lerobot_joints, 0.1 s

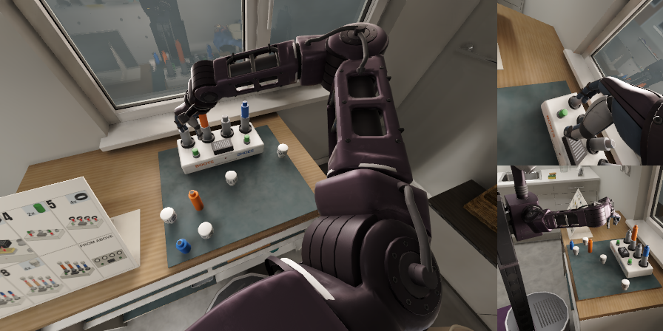R joints 116 50 -118 110 74 -49 49, 553 -161 237, 1 0 -100, 95 31 1, 53, tips 12 6 104, 20 72 105, 6 72 105, -8 34 55, -18 33 50. Torso joints 658. Base. Head -37 51. Camera 132 -57 593, 49 -37 -79, -60 -80 0
{"j1.pos": 115.6, "j2.pos": 50.4, "j3.pos": -118.0, "j4.pos": 109.5, "j5.pos": 73.7, "j6.pos": -49.3, "j7.pos": 49.1, "grip.pos": 66, "thumb_x.pos": 12.4, "thumb_y.pos": 6.4, "thumb_z.pos": 104.2, "index_x.pos": 19.7, "index_y.pos": 72.2, "index_z.pos": 105.2, "middle_x.pos": 5.6, "middle_y.pos": 72.0, "middle_z.pos": 105.0, "ring_x.pos": -8.2, "ring_y.pos": 34.0, "ring_z.pos": 55.1, "little_x.pos": -18.0, "little_y.pos": 33.0, "little_z.pos": 49.6, "t1.pos": 658.1, "forward.pos": 0.0, "left.pos": 0.0, "turn_left.pos": 0.0, "pan.pos": -36.9, "tilt.pos": 51.3}

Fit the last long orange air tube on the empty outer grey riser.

{"j1.pos": 113.1, "j2.pos": 50.8, "j3.pos": -118.5, "j4.pos": 119.4, "j5.pos": 66.0, "j6.pos": -48.3, "j7.pos": 54.5, "grip.pos": 66, "thumb_x.pos": 12.5, "thumb_y.pos": 5.7, "thumb_z.pos": 104.7, "index_x.pos": 19.7, "index_y.pos": 72.1, "index_z.pos": 105.2, "middle_x.pos": 5.5, "middle_y.pos": 72.5, "middle_z.pos": 104.8, "ring_x.pos": -8.2, "ring_y.pos": 34.0, "ring_z.pos": 55.7, "little_x.pos": -17.5, "little_y.pos": 33.4, "little_z.pos": 49.5, "t1.pos": 659.4, "forward.pos": 0.0, "left.pos": 0.0, "turn_left.pos": 0.0, "pan.pos": -36.9, "tilt.pos": 51.3}
